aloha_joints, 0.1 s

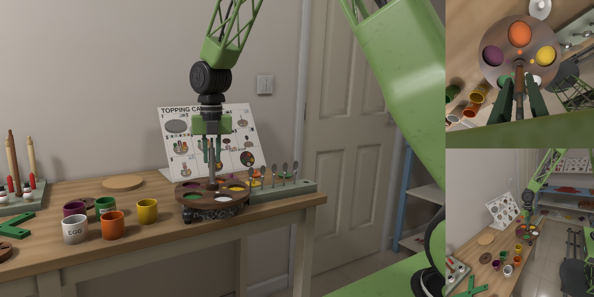R joints -16 25 124 0 31 -141, 648 170 135, 0 0 -100, -38 -92 0, 25. Torso joints 611. Base. Camera -107 529 376, 86 -45 -23, -46 -89 0
[-0.282, 0.439, 2.159, 0.002, 0.548, -2.468, 0.24, 0.611, 0.000, 0.000, 0.000]

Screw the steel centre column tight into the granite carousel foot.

[-0.282, 0.439, 2.159, -0.001, 0.548, -2.771, 0.24, 0.611, 0.000, 0.000, 0.000]
